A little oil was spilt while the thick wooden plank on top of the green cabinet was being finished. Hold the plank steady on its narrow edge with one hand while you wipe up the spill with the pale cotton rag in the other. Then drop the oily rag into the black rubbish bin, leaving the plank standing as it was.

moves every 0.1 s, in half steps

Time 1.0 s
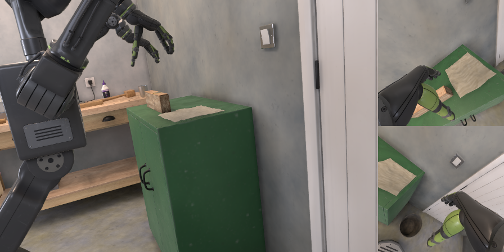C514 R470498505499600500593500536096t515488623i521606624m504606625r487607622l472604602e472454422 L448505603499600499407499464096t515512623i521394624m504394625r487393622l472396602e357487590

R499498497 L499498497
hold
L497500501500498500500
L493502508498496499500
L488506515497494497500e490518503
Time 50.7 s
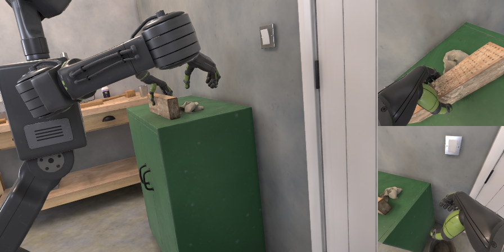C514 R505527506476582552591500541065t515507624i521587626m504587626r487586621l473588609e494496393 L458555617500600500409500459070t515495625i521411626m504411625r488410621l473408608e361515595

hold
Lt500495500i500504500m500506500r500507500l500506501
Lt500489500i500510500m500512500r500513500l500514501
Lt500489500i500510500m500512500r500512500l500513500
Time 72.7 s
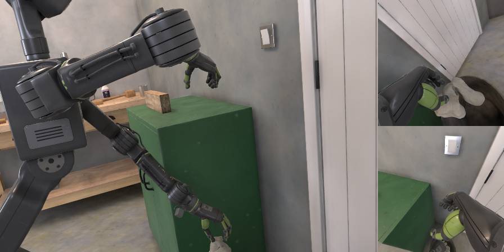C514 R505527505476582553591500541065t515507624i521586626m504587626r487586621l473588609e493495393 L504671497513599498402514517043t515481625i521423627m504423627r486422623l471420611e425576533

Lt500518499i500484498m500487497r501488498l502487498
Lt500505499i500496499m500495498r501495499l501495499
Lt500499500
Lr500499500
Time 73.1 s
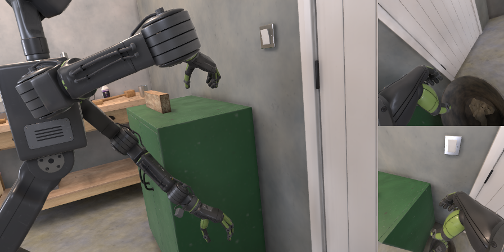C514 R505527505476582553591500541065t515507624i521586626m504587626r487586621l473588609e493495393 L504671497513599498402514517062t515492624i521414625m504415625r487414622l472412610e425576533

hold
L500494500
L500484500
L499472502
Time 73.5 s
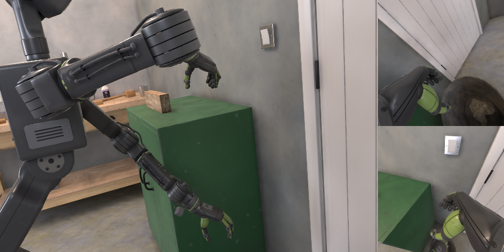C514 R505527505476582553591500541065t515507624i521587626m504587626r487586621l473588609e493495393 L504670497514599498402514516062t515492624i521414625m504415625r487414622l472412610e425576534

L497458501
L497446501
L497434501
L497434501
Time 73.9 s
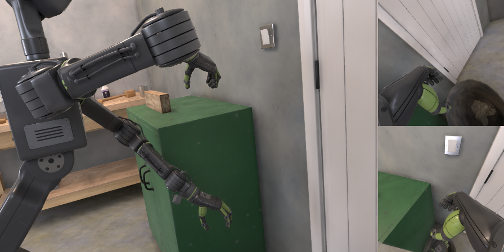C514 R505527505476582553591500541065t515507624i521586626m504587626r487586621l473588609e493495393 L504657497514599498402514517062t515492624i521414625m504415625r487414622l472412610e426571545

L498448499e512472535
L498466499
L497484501
hold
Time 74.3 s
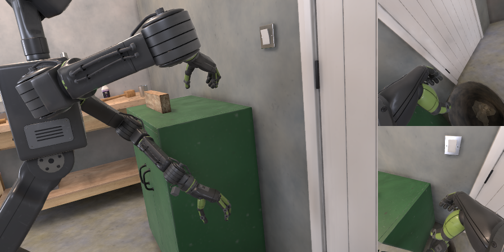C514 R505528505476582553591500541065t515507624i521586626m504587626r487586621l473588609e493495393 L504651497514599498402514517062t515492624i521414625m504415625r487414622l472412610e427568550

L500498500
hold
hold
hold
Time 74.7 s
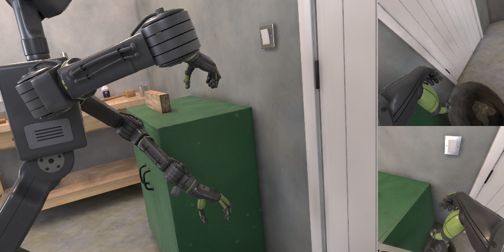C514 R505527505476582553591500541065t515507624i521587626m504587626r487586621l473588609e493495393 L504651497513599498402514517062t515492624i521414625m504415625r487414622l472412610e428568550

hold
hold
hold
hold
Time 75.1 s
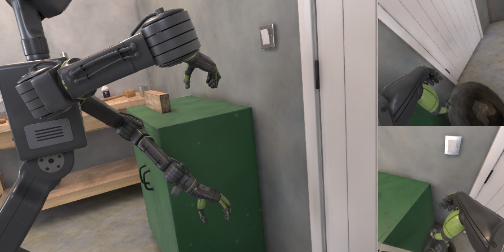C514 R505527505476582553591500541065t515507624i521587626m504587626r487586621l473588609e493495393 L504651497513599498402514517062t515492624i521414625m504415625r487414622l472412610e428568550

hold
hold
hold
hold
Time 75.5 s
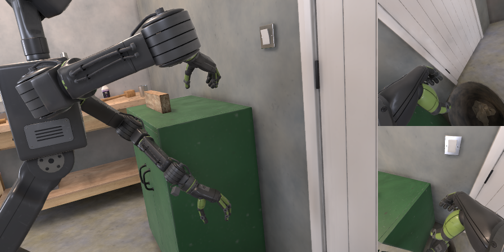C514 R505527505476582553591500541065t515507624i521586626m504587626r487586621l473588609e493495393 L504651497513599498402514517062t515492624i521414625m504415625r487414622l472412610e428568550

hold
hold
hold
hold
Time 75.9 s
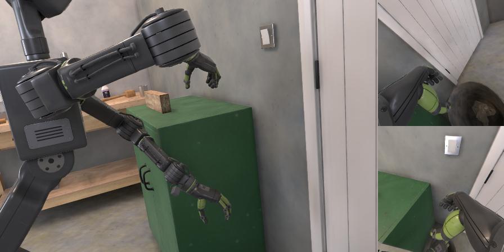C514 R505527505476582553591500541065t515507624i521587626m504587626r487586621l473588609e493495393 L504651497513599498402514517062t515492624i521414625m504415625r487414622l472412610e428568550

done
